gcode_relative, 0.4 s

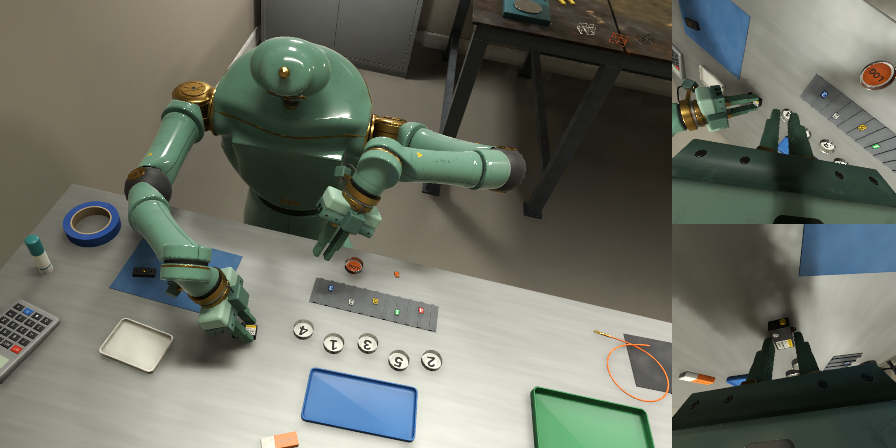R 716 19 21, -5 46 -89, -100 -10 0, 28. L 580 136 121, 37 -37 -85, -13 89 -45, 13. Camera 1233 167 908, -68 -2 -73, -14 99 10

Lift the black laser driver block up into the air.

T1 G91 G1 X0.2 Y0.0 Z-0.3 A0.2 B-0.1 C-0.1 S14.2
